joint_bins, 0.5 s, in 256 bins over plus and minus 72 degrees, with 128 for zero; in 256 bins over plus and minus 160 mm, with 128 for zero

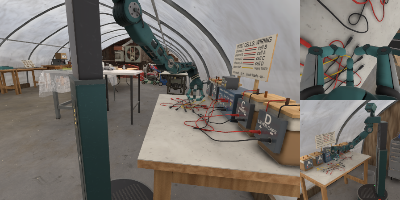R joints -9 45 47 -34 -84 -156, 562 -18 74, -43 -31 -85, -86 44 27, 25, tips 0 -21 136, 18 11 137, -18 10 137. Torso joints 701. Base. Camera -232 -694 327, 52 82 -25, 84 -53 2

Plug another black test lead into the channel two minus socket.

128 131 111 127 139 136 44 128 128 128 128 128 128 128 128 128 128 128 128 128
